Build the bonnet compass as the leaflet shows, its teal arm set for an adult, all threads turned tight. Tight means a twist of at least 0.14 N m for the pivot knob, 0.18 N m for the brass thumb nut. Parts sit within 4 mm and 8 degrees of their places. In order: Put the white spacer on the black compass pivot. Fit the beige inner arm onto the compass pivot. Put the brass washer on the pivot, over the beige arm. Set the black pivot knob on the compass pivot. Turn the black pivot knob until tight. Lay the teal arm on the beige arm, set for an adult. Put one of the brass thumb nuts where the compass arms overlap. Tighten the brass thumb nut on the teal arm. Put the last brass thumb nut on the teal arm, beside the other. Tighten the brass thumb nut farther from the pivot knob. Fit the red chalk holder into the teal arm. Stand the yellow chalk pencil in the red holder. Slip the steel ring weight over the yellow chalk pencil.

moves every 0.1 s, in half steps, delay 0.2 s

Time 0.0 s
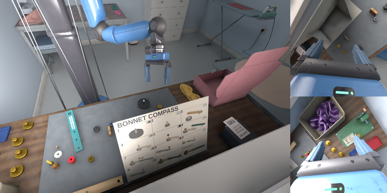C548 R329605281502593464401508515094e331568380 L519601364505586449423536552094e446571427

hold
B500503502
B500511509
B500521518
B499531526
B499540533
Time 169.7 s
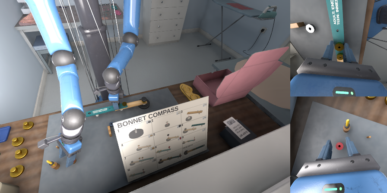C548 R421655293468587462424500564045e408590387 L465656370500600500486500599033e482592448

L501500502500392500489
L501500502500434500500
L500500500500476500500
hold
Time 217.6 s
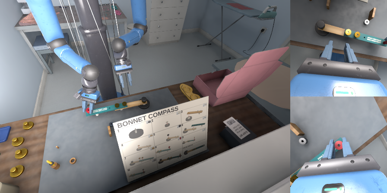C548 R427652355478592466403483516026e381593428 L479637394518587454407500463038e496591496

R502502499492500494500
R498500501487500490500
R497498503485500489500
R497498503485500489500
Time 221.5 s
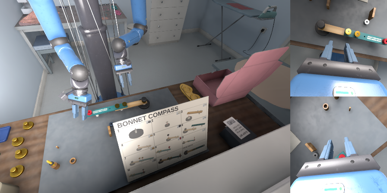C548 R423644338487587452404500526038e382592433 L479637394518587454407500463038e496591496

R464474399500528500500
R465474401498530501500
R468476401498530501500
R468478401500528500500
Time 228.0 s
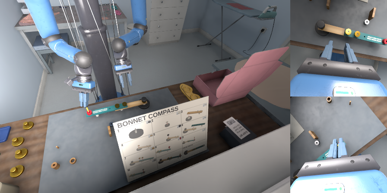C548 R427637354491587451402500518006e372590435 L479637394518587454407500463038e496591496

R500510500
R500510500
R500510500
R500510500
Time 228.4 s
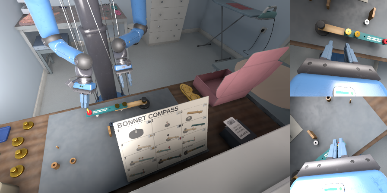C548 R427640354491587451402500518006e372589435 L479637394518587454407500463038e496591496

R500510500
R500510500
R500512500
R500512500
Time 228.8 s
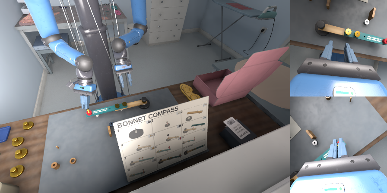C548 R427642354491587451402500518006e372589435 L479637394518587454407500463038e496591496

R500510500
R500510500
R500510500
R500510500
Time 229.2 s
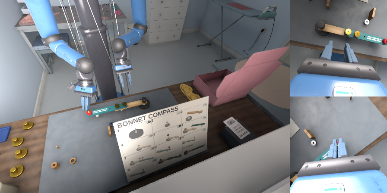C548 R427644354491587451402500518006e372590435 L479637394518587454407500463038e496591496

R500510500
R500510500
R500510500
R501510502
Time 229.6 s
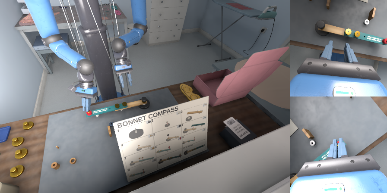C548 R427647354491587451402500518006e372590435 L479637394518587454407500463038e496591496

R501510502
R500512500
R500510500
R500506500
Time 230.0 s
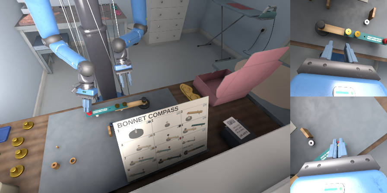C548 R427649354491587451402500518006e372590435 L479637394518587454407500463038e496591496

R500504500
hold
hold
R498502501500500500511
hold
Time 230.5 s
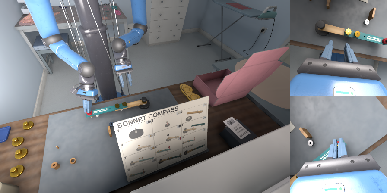C548 R427650354491587451402500518006e372590435 L479637394518587454407500463038e496591496

hold
R500502500
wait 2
R500494500
R500482500
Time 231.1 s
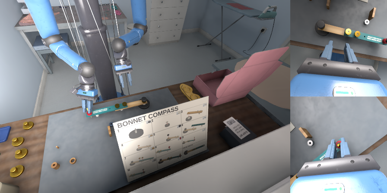C548 R427651354491587451402500518017e372590435 L479637394518587454407500463038e496591496

R498470501
R500458500
R504454499
R516466494
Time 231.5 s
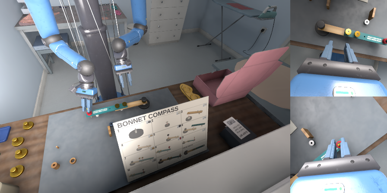C548 R427647354491587451402500518017e372590435 L479637394518587454407500463038e496591496

R535482486500500500526
R562496474503500500500
R581508465506500500500
R591520465507500499500
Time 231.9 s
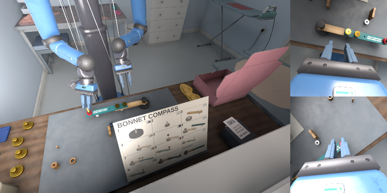C548 R431640353491587451402500517017e374591432 L479637394518587454407500463038e496591496

R589532466509500498500
R577546471509500498500
R558556479506500498500
R535560489
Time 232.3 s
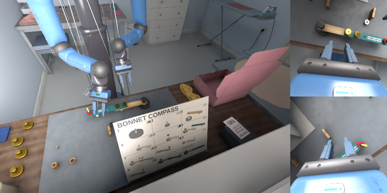C548 R450644345491589455402499518042e390595418 L479637394518587454407500463038e496591496

R516552494502500499500
R504536499
R500520500
R500508500
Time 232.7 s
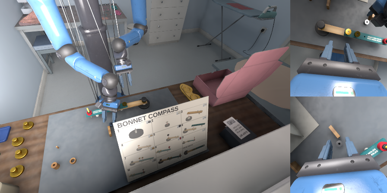C548 R459657342492590458402499518043e399595412 L479637394518587454407500463038e496591496

hold
hold
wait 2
R500514500502500499500
R500528500
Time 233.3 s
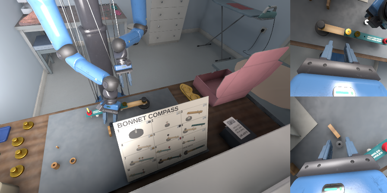C548 R459659342492591458402500518043e399595412 L479637394518587454407500463038e496591496

R500530500
R500524500
R500512500
hold
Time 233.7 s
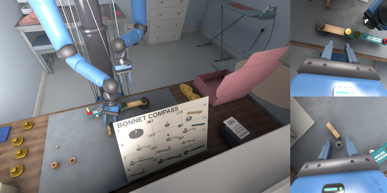C548 R459664342492591459402500518043e400595412 L479637394518587454407500463038e496591496

hold
R500500500500498500474
hold
R500500500500500500500
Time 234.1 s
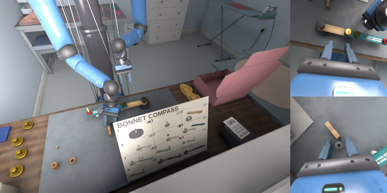C548 R459666342493591459402500518043e400595411 L479637394518587454407500463038e496591496

hold
hold
hold
hold
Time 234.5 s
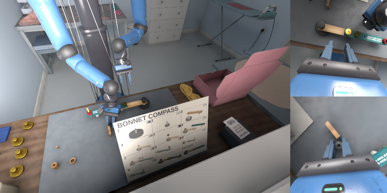C548 R459666342493591459402500517023e400595411 L479637394518587454407500463038e496591496

hold
R500500500500500500490
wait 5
R498486501
R495468504
R479444513
R463426521
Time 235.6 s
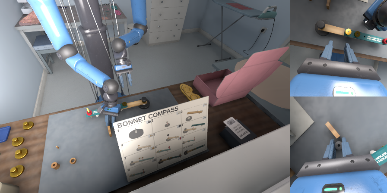C548 R459664342493591459401500517023e400595412 L479637394518587454407500463038e496591496

R450420527
R444424530
R450438527
R461456523
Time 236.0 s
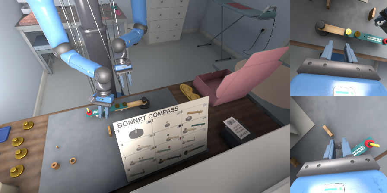C548 R450648347493591459401500517023e392595418 L479637394518587454407500463038e496591496

R475478514
R485494507
hold
R498500501
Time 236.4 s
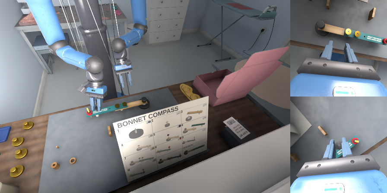C548 R443640351493591459401500517023e384594423 L479637394518587454407500463038e496591496

R500500500
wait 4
R489500502
R477500504
R462500508
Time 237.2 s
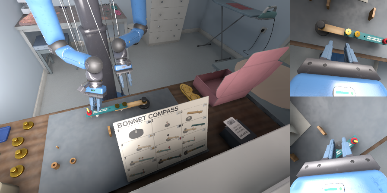C548 R442640351493591459402500517023e383594425 L479637394518587454407500463038e496591496

R454500511
R451500510
R455502509500502500500
R468504506
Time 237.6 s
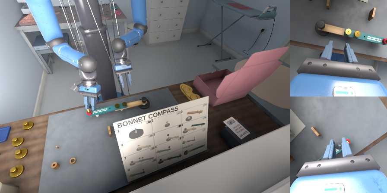C548 R434640353493591459401500517023e379592429 L479637394518587454407500463038e496591496

R481506503
R493504501
hold
hold
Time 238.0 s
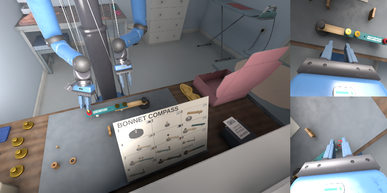C548 R427642354493591459402500518023e376590435 L479637394518587454407500463038e496591496

R500500500
R500504500
R502508499
R502510499
R500512500
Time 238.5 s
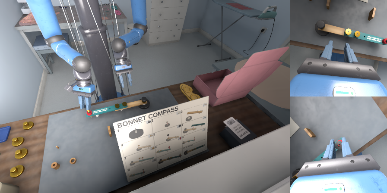C548 R427642354493591459402500518023e376590435 L479637394518587454407500463038e496591496

R500512500
R500510503
R501510502
R500510500
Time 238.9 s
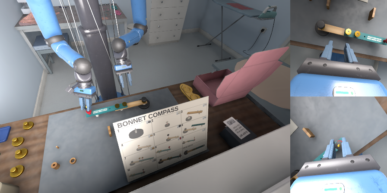C548 R428645354493591459402500518023e376591435 L479637394518587454407500463038e496591496

R500510500
R500510500
R498512501
R500500500
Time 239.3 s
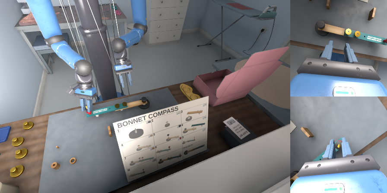C548 R428647354493591459402500518023e376590435 L479637394518587454407500463038e496591496

hold
hold
hold
R498500501
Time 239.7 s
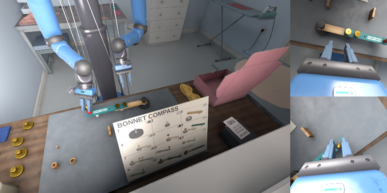C548 R428647354493591459402500518023e376591435 L479637394518587454407500463038e496591496

hold
hold
R500502497
hold
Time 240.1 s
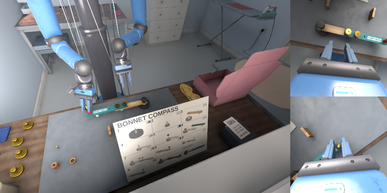C548 R428647354493591459402500518023e376591435 L479637394518587454407500463038e496591496

R502502499
R503502500
R503502503
R501502504
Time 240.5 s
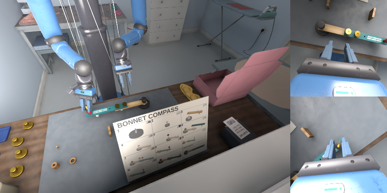C548 R428647354493591459402500518023e376591435 L479637394518587454407500463038e496591496

R498502504
R497502503
R496502501
R494502500
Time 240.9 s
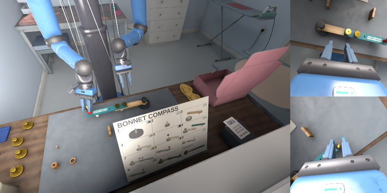C548 R428647354493591459402500518023e375590435 L479637394518587454407500463038e496591496

R496502498
R497502497
R499502496
R500502497
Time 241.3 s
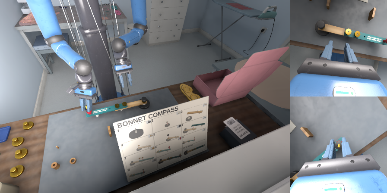C548 R427647354493591459402500518023e376590435 L479637394518587454407500463038e496591496

R503502497
hold
R501502502
R501502504
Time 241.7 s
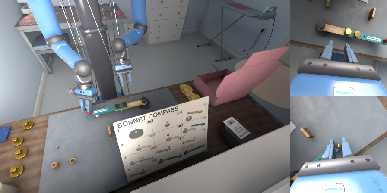C548 R428647354493591459402500518023e376591435 L479637394518587454407500463038e496591496

R500502503
hold
hold
hold
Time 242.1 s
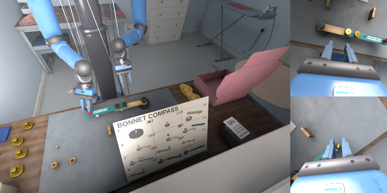C548 R428647354493591459402500518023e376590435 L479637394518587454407500463038e496591496

R500504500
R500508500
R498510501
R500500500500500500500
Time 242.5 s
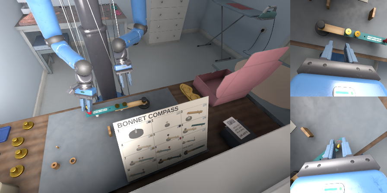C548 R428647354493591459402500518023e376590435 L479637394518587454407500463038e496591496

hold
hold
hold
hold
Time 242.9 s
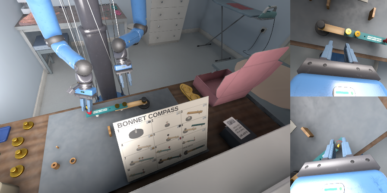C548 R428647354493591459402500518023e376591435 L479637394518587454407500463038e496591496

hold
R499500498
R499502496
R500504494
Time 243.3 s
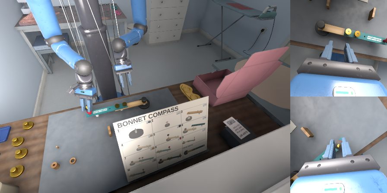C548 R428647354493591459402500518023e376591435 L479637394518587454407500463038e496591496

R503504497
R504504502
R503504503
R501504504
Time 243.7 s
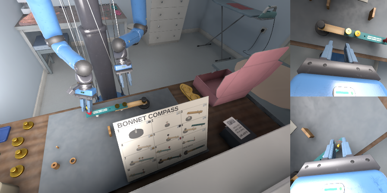C548 R428647353493591459402500518023e376591435 L479637394518587454407500463038e496591496

R500504506
R500504506
R497504505
R495504504
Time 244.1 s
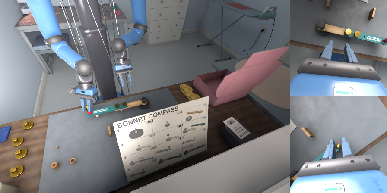C548 R428647354493591458402500518023e375591434 L479637394518587454407500463038e496591496

R494504502
R494504500
R494504500
R495504497
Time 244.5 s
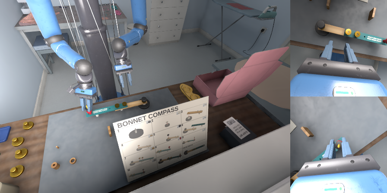C548 R428647355493591458402501518023e375590435 L479637394518587454407500463038e496591496

R496504495
R499504496
R500504494
R502504496
